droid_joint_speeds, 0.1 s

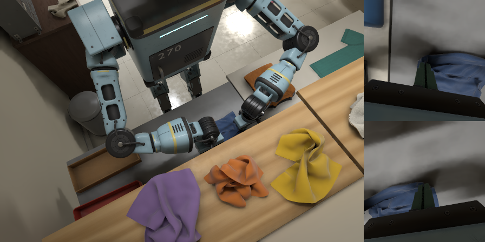R joints 74 22 -92 98 50 -80 81, 431 -59 66, 20 0 -98, -1 -100 0, 2. L joints 73 34 -91 103 60 -79 71, 400 140 55, 3 0 -100, -1 -100 0, 2. Torso joints 498. Base. Camera 610 -234 1045, -35 13 -93, 47 88 -6

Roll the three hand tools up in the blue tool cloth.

[0.00, 0.05, 0.01, 0.20, -0.02, -0.11, 0.11, 0.97, 0.01, 0.05, -0.01, 0.20, -0.12, -0.06, 0.17, 0.97, -0.001, 0.000, 0.000, 0.00]
